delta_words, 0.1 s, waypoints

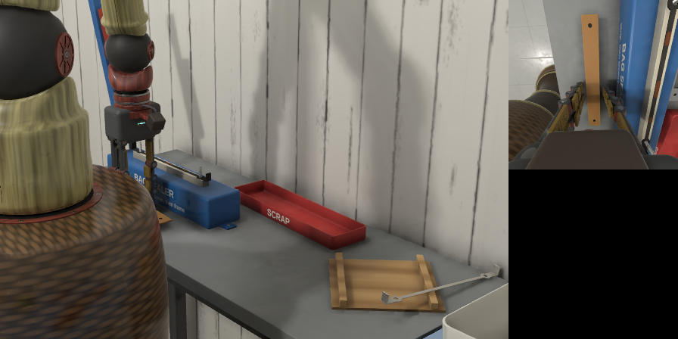R -215 545 1403, 0 100 0, 76 0 65, 41. Camera 576, 0 33 94, 100 0 0

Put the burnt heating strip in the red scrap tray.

R up 4 tipaway 0
